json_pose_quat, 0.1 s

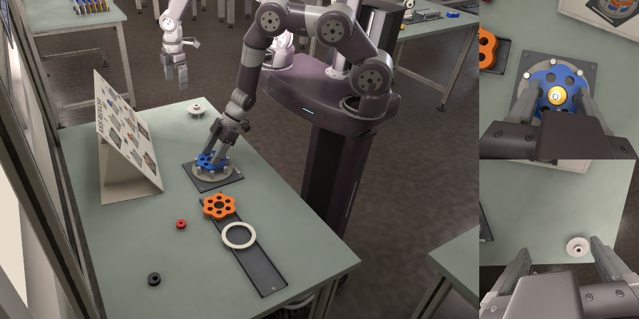R 322 -433 203, 0 0 -100, 0 -100 0, 94. L 377 -127 69, 55 -6 -83, -15 -99 -3, 59. Base. Camera 899 687 804, -49 -62 -61, -79 61 2
{"right": {"position": [0.322, -0.433, 0.203], "rotation": [0.001, -1.000, 0.000, 0.001], "gripper": 0.094}, "left": {"position": [0.377, -0.127, 0.069], "rotation": [0.009, 0.955, -0.075, 0.288], "gripper": 0.059}, "base": [0.000, 0.000, 0.000]}

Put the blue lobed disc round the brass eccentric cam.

{"right": {"position": [0.323, -0.433, 0.203]}, "left": {"position": [0.375, -0.129, 0.064], "rotation": [-0.006, 0.949, -0.084, 0.303], "gripper": 0.061}}
